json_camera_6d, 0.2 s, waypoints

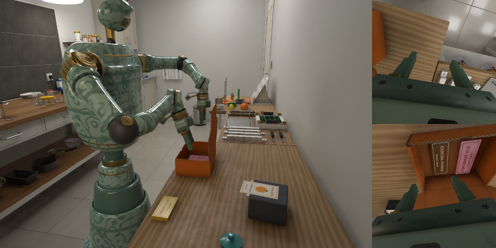R 21 85 1009, 36 91 23, 9 -28 96, 73. L 96 -23 1344, 3 96 28, 23 -27 93, 73. Base. Camera 500, -3 -96 -28
{"right": {"position": [0.021, 0.085, 1.009], "rotation": [-0.931, 0.320, 0.177, 0.087, -0.275, 0.957], "gripper": 0.073}, "left": {"position": [0.096, -0.023, 1.344], "rotation": [-0.973, -0.037, 0.226, 0.228, -0.275, 0.934], "gripper": 0.073}, "base": [0.000, 0.000, 0.000]}

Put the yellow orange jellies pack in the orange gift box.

{"right": {"position": [0.011, 0.091, 0.968], "rotation": [-0.976, 0.207, -0.070, -0.124, -0.262, 0.957], "gripper": 0.073}, "left": {"position": [0.096, -0.023, 1.343], "rotation": [-0.973, -0.037, 0.226, 0.227, -0.275, 0.934], "gripper": 0.073}, "base": [0.000, 0.000, 0.000]}
